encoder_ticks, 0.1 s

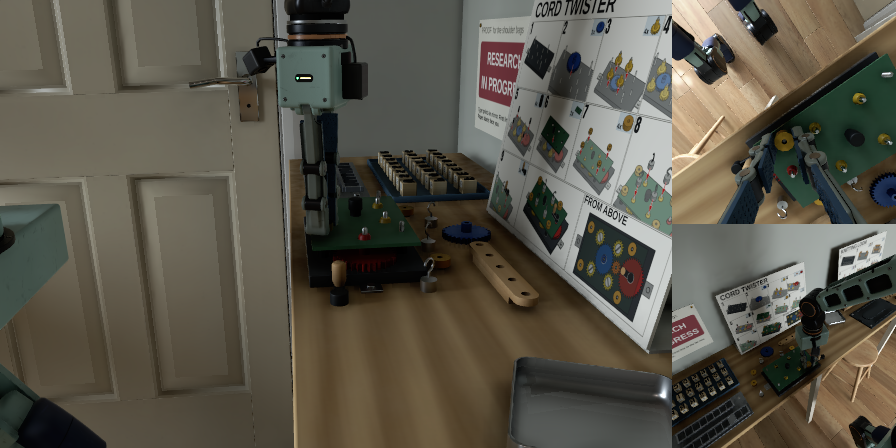R joints 19 15 29 117 -9 50 -145, 432 47 68, -1 1 -100, 35 94 0, 24. Torso joints 282. Base. Camera 401 -610 261, 7 95 -30, 100 -8 -2
2264,2221,2375,3377,1947,2622,399,24,282,0,0,2048

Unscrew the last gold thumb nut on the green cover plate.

2264,2221,2374,3377,1948,2622,403,34,282,0,0,2048
